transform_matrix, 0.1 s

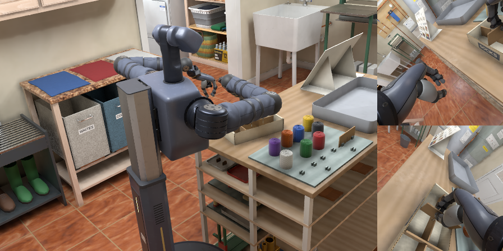R 517 182 107, 6 0 -100, 100 -2 6, 0, tips 15 38 123, 23 53 125, 7 52 125, -10 43 56, -22 42 51. L 451 439 132, 6 -2 -100, -100 6 -6, 15, tips 15 -32 125, 24 -61 126, 6 -62 126, -10 -40 66, -22 -39 59. Base. Camera -542 -1297 973, 39 80 -45, 87 -48 -9
right matrix: 0.021 0.998 0.059 0.517 1.000 -0.021 -0.001 0.182 0.001 0.059 -0.998 0.107; gripper: 0.000; thumb: 0.015 0.038 0.123; index: 0.023 0.053 0.125; middle: 0.007 0.052 0.125; ring: -0.010 0.043 0.056; little: -0.022 0.042 0.051
left matrix: -0.062 -0.996 0.064 0.451 -0.998 0.061 -0.019 0.439 0.015 -0.065 -0.998 0.132; gripper: 0.015; thumb: 0.015 -0.032 0.125; index: 0.024 -0.061 0.126; middle: 0.006 -0.062 0.126; ring: -0.010 -0.040 0.066; little: -0.022 -0.039 0.059
base: 0.000 0.000 0.000

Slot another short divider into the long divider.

right matrix: 0.013 0.998 0.065 0.517 1.000 -0.013 -0.004 0.183 -0.003 0.065 -0.998 0.092; thumb: 0.015 0.051 0.119; index: 0.022 0.048 0.123; middle: 0.006 0.046 0.121
left matrix: -0.062 -0.996 0.064 0.451 -0.998 0.061 -0.019 0.438 0.015 -0.065 -0.998 0.132; thumb: 0.015 -0.031 0.125; little: -0.021 -0.039 0.059
